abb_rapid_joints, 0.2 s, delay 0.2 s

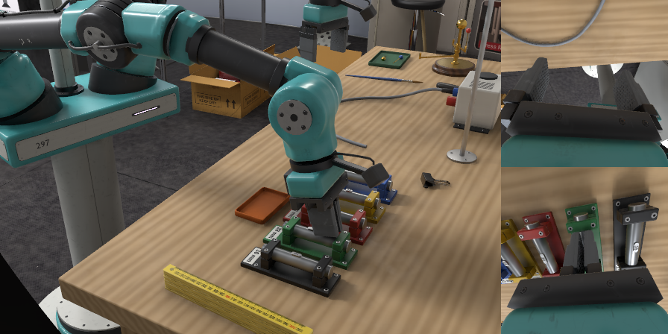R joints -15 79 33 -22 60 7, 889 -44 52, 24 7 -97, 27 -96 0, 5. L joints 1 24 111 -27 48 19, 563 341 182, 0 0 -100, 0 -100 0, 94. Camera 1302 -602 517, -64 61 -47, 70 72 -1
T_ROB_R: MoveAbsJ [-15.0,79.0,33.2,-21.9,59.8,6.6], vmax, fine, tool0;
T_ROB_R: g_MoveTo 4.8;
T_ROB_L: MoveAbsJ [0.6,24.5,111.0,-27.5,47.7,18.6], vmax, fine, tool0;
T_ROB_L: g_MoveTo 94.0;

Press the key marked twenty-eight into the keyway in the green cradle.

T_ROB_R: g_MoveTo 20.3;
